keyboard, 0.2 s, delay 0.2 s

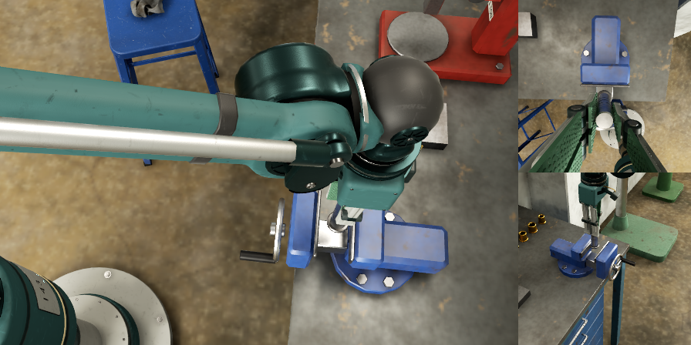R 131 707 246, 1 100 0, -12 0 -99, 26. Camera 957, 0 92 39, 100 1 0

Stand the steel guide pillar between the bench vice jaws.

> f22 x26
